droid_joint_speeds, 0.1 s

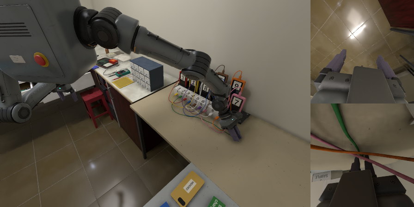R joints 12 67 -54 43 -56 -32 16, 109 -819 18, -48 -52 -71, 73 -68 0, 18. L joints -31 -2 8 129 15 -98 -22, 248 305 85, 0 0 -100, 0 -100 0, 94. Torso joints 488. Base. Camera -455 -503 672, 76 18 -62, 19 -98 -5

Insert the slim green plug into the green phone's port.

[0.00, 0.00, 0.00, 0.00, 0.00, 0.00, 0.00, 1.00, 0.00, 0.00, 0.00, 0.00, 0.00, 0.00, 0.00, 0.00, 0.000, 0.000, 0.000, 0.00]
